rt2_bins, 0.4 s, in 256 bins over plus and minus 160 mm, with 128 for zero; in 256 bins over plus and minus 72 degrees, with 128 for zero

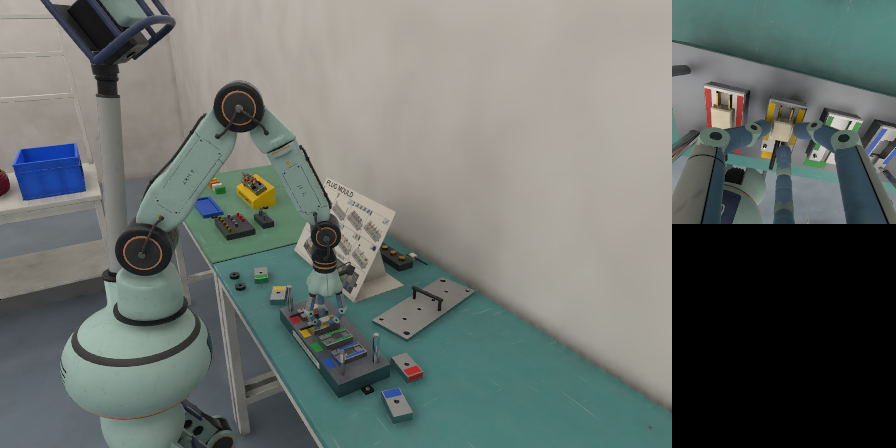R 348 -133 68, -4 1 -100, -30 -96 0, 28, tips 0 -26 146, 17 11 145, -17 10 145. Base. Camera -96 -1035 765, 44 81 -39, 88 -48 -2

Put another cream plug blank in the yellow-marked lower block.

0 128 128 130 128 128 128 202 128 129 128 129 128 128 128 128 128 128 128 128
